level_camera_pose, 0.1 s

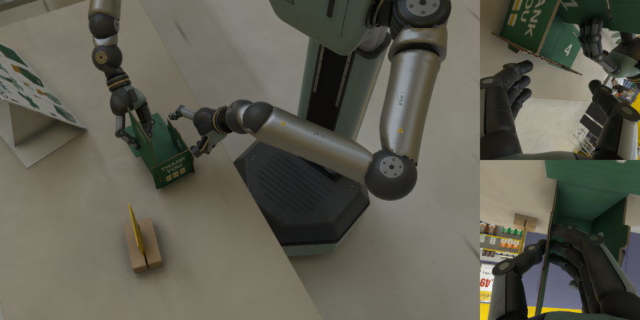R -246 1113 754, 39 58 -71, 77 22 60, 0, tips 0 -25 143, 23 -4 144, 0 -9 142, -23 -12 140. L -130 1081 766, -60 72 36, -64 -69 33, 86, tips 0 52 145, 23 -45 147, 0 -51 147, -23 -51 147. Camera 1198, 0 85 53, 100 0 0
R439778438539558429577522560000t500500500i500500500m500500500r500500500 L468770441440572536436431533086t500500500i500500500m500500500r500500500

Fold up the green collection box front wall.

R439780439540559429576522561000t500519493i500491496m500496498 L472771434443572539430432522107t500512500i500484500m500488500r500488500
